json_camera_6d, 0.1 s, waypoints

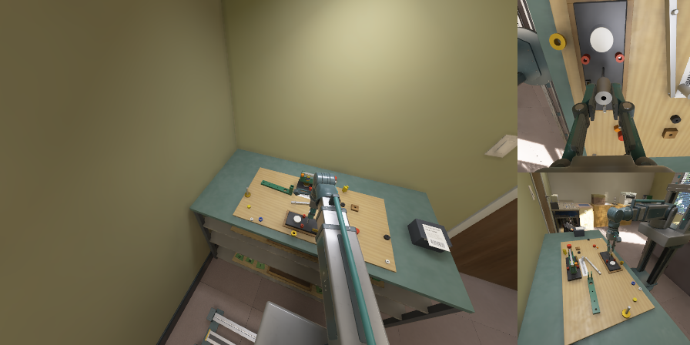R 257 200 841, 0 73 69, 37 -64 68, 19. Base. Camera 844, 0 -73 -69
{"arm": {"position": [0.257, 0.200, 0.841], "rotation": [-0.931, -0.251, 0.266, 0.365, -0.641, 0.675], "gripper": 0.019}, "base": [0.000, 0.000, 0.000]}

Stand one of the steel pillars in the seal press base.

{"arm": {"position": [0.258, 0.235, 0.873], "rotation": [-0.931, -0.248, 0.269, 0.366, -0.642, 0.674], "gripper": 0.000}, "base": [0.000, 0.000, 0.000]}
